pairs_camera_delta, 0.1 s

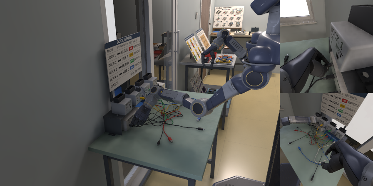R 461 -187 1543, 4 100 1, -100 4 3, 15, tips 15 26 124, 16 68 125, 7 44 74, -10 41 66, -21 39 60. L -46 184 1349, -48 74 48, 29 -38 88, 0, tips 11 -41 122, 15 -60 126, 7 -45 63, -10 -43 56, -22 -42 51. Base. Camera 714, -6 -92 -38

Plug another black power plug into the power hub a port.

R: position x=-1 y=+0 z=+1 rotation rx=+0.0 ry=+0.0 rz=-0.1 grip=+1 thumb thumb_x=+0 thumb_y=+0 thumb_z=+0 index index_x=+0 index_y=+0 index_z=+0 middle middle_x=+0 middle_y=+0 middle_z=+0 ring ring_x=+0 ring_y=+0 ring_z=+0 little little_x=+0 little_y=+0 little_z=+0 | L: position x=-2 y=+0 z=+0 rotation rx=+0.4 ry=+0.5 rz=+0.8 thumb thumb_x=+9 thumb_y=-29 thumb_z=-15 index index_x=+9 index_y=+41 index_z=-23 middle middle_x=+0 middle_y=+0 middle_z=-1 ring ring_x=+0 ring_y=+0 ring_z=+0 little little_x=+1 little_y=+0 little_z=+1 | base forward=+0 left=+0 turn_left=+0.0
